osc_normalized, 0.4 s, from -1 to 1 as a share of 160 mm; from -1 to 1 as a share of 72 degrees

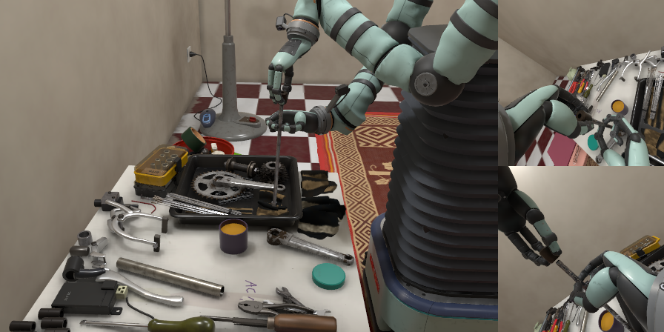R 492 80 605, 37 93 0, 93 -37 0, 0, tips 15 30 90, 16 44 91, 5 38 53. L 485 71 673, 0 0 -100, -50 -87 0, 14, tips 13 -26 104, 18 -53 105, 4 -52 105. Camera 483 937 969, 7 -88 -46, -100 -8 0

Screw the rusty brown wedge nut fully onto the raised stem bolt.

[0.000, 0.000, 0.000, 0.000, 0.000, 0.000, 0.99, 0.000, 0.000, 0.000, 0.000, 0.000, 0.000, 0.000, 0.000, 0.000, 0.002, 0.002, -0.029, 0.000, 0.000, 0.000, 1.00, 0.000, 0.000, 0.000, 0.000, 0.000, 0.000, 0.000, 0.000, 0.000]
